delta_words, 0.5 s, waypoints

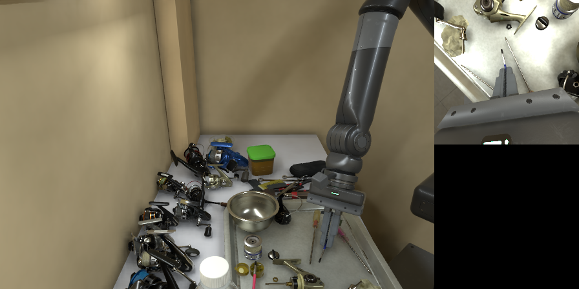R 216 515 579, -24 89 -39, -85 0 52, 3. Camera 1295, -2 43 90, 100 5 0

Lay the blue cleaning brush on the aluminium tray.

R right 0 tipaway 0 open 16
